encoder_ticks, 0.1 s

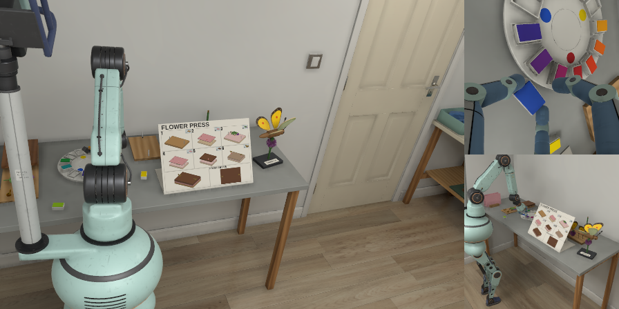R joints 0 33 134 -27 -28 65, 465 51 85, 53 21 -82, 71 -64 29, 40, tips 0 -31 146, 20 12 145, -26 16 146. Torso joints 309. Base. Camera -1009 -97 1113, 81 -22 -54, -19 -98 12
2053,2422,3578,1736,1724,2792,40,0,-31,146,20,12,145,-26,16,146,309,0,0,2048

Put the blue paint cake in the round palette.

2016,2441,3493,1468,1761,2938,25,0,-26,145,20,12,144,-22,10,144,309,0,0,2048
